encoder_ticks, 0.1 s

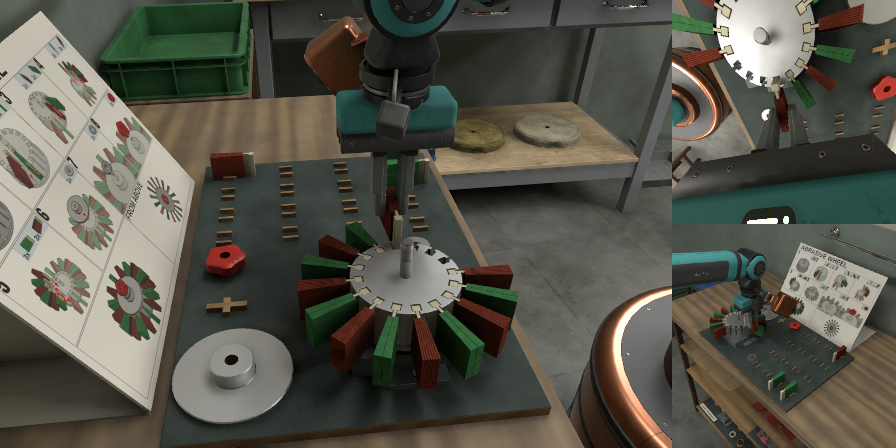R joints -12 6 97 0 76 95, 707 134 114, 0 0 -100, 99 12 0, 13. Camera 755 647 441, 2 -82 -57, -100 -1 -1
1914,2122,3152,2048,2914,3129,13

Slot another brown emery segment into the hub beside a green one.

1914,2126,3173,2048,2889,3129,0
